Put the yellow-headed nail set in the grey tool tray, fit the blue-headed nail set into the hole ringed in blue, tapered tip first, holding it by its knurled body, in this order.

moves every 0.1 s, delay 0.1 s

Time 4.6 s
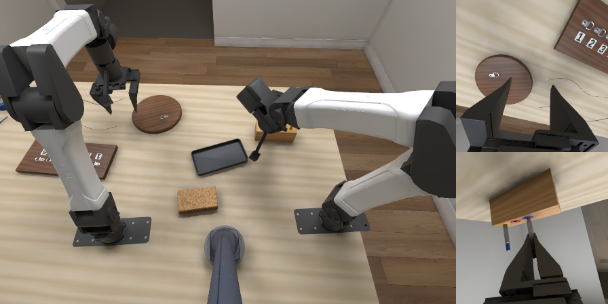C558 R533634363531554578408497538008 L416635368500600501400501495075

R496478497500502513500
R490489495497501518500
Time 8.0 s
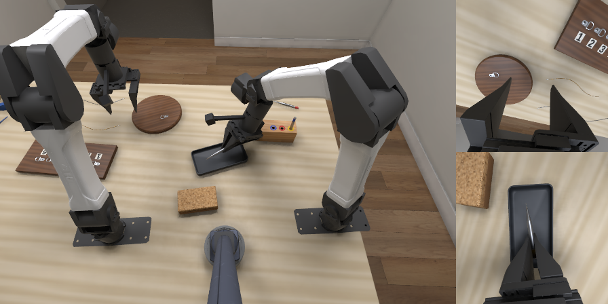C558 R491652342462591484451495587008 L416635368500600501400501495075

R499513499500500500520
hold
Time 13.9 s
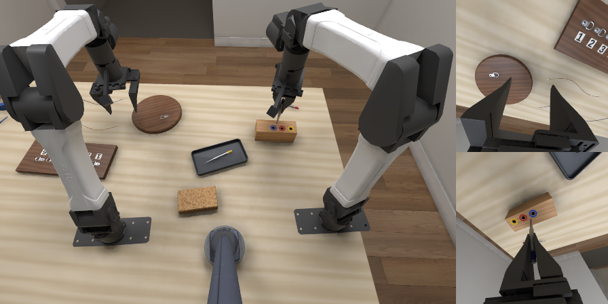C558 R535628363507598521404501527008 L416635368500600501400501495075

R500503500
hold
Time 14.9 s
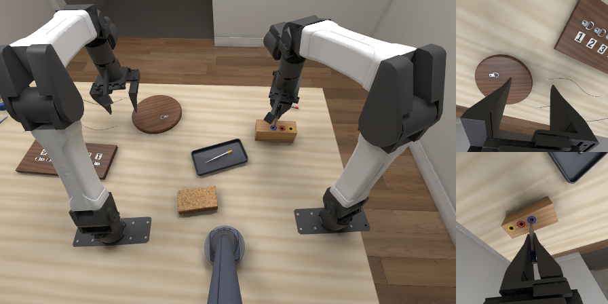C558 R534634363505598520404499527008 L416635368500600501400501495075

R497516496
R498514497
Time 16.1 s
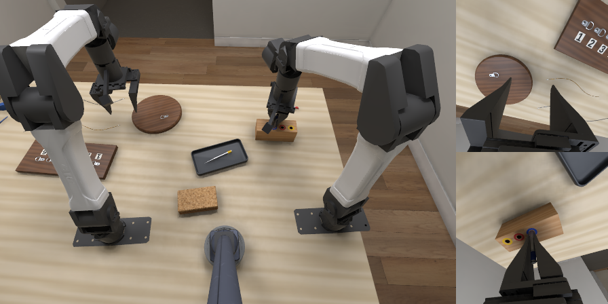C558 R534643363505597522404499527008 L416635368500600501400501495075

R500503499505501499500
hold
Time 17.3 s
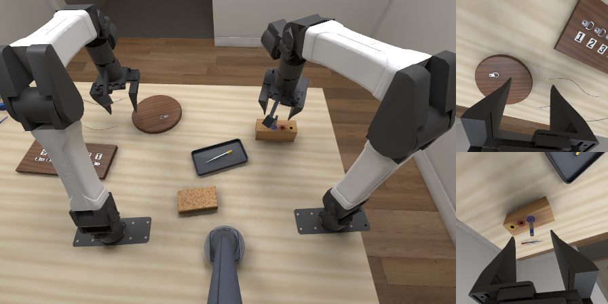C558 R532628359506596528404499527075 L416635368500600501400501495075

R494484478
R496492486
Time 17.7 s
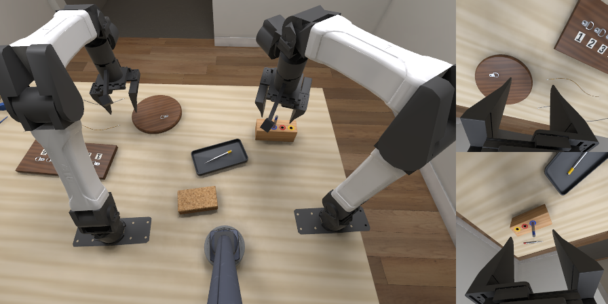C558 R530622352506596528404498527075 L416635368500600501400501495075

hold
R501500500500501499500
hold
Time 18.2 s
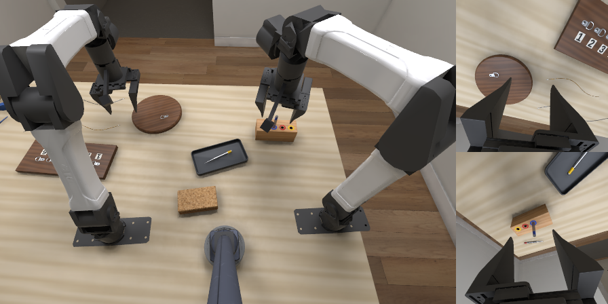C558 R530622352507596528404499527075 L416635368500600501400501495075

hold
hold
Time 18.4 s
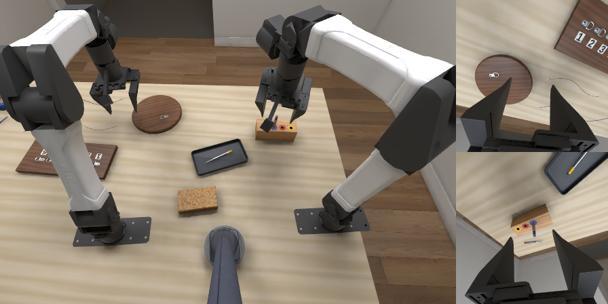C558 R530622352507596528404499527075 L416635368500600501400501495075

hold
hold
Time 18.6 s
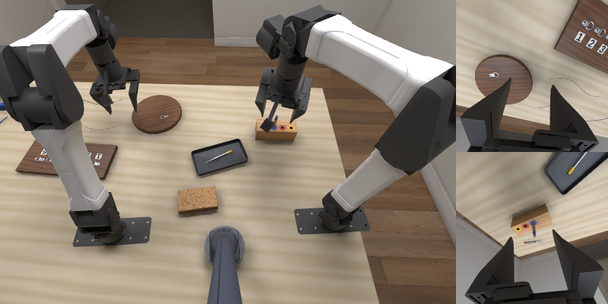C558 R530622352507596528404499527075 L416635368500600501400501495075

hold
hold
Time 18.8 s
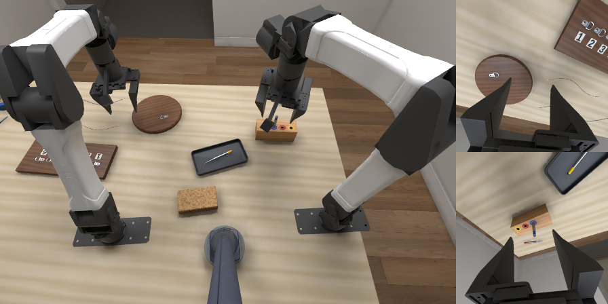C558 R530622352507596528404499527075 L416635368500600501400501495075

done
